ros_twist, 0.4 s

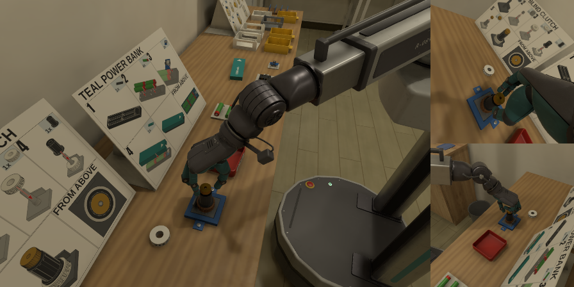R 462 516 883, -1 0 -100, 81 59 -1, 33, tips 15 23 122, 24 72 123, 6 72 123, -8 31 77, -18 32 69. Camera 294 843 1358, 30 -67 -68, -91 -42 1

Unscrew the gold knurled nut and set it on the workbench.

twist: {linear: {x: -0.001, y: 0.002, z: -0.001}, angular: {x: 0.01, y: 0.00, z: -2.04}}
gripper: {position: 0.033}
thumb: {thumb_x: 0.000, thumb_y: 0.000, thumb_z: 0.000}
index: {index_x: 0.000, index_y: 0.000, index_z: 0.000}
middle: {middle_x: 0.000, middle_y: 0.000, middle_z: 0.000}
ring: {ring_x: 0.000, ring_y: 0.000, ring_z: 0.000}
little: {little_x: 0.000, little_y: 0.000, little_z: 0.000}
